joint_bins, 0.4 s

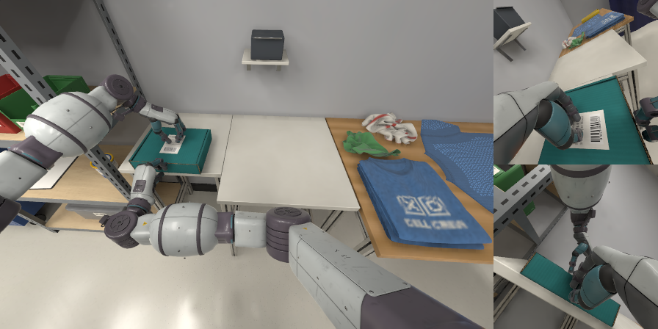R joints 73 -8 -91 83 -44 -96 90, 669 336 39, 79 -6 -61, 61 -5 79, 4, tips 21 46 153, 30 70 154, 6 70 155. L joints 83 47 -49 76 94 -74 -54, 816 315 79, 1 0 -100, -33 95 0, 14, tips 22 -41 152, 29 -75 154, 6 -76 154. Torso joints 433. Base. Head 0 48. Camera 216 0 585, 67 0 -74, 0 -100 0

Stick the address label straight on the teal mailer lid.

128 128 128 127 128 129 128 8 128 128 128 128 128 128 128 128 128 127 128 128 128 128 128 128 9 128 125 128 128 129 127 128 129 128 128 128 128 128 128 128
